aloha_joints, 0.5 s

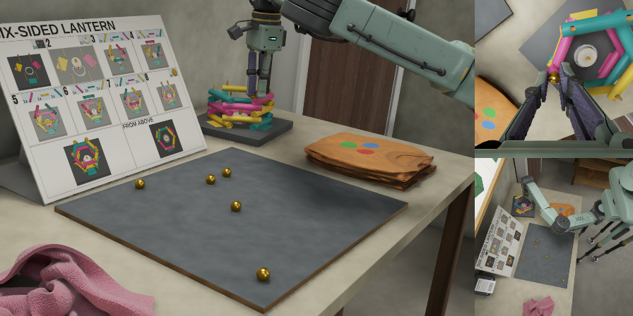R joints -29 110 88 93 70 91 -109, 721 -180 116, 0 0 -100, 69 -72 0, 15. Torso joints 601. Base. Camera 312 1091 415, 31 -89 -33, -93 -36 8
[-0.500, 1.925, 1.539, 1.625, 1.216, 1.585, -1.894, 0.13, 0.601, 0.000, 0.000, 0.000]

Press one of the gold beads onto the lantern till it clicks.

[-0.500, 1.925, 1.539, 1.625, 1.216, 1.585, -1.894, 0.21, 0.601, 0.000, 0.000, 0.000]
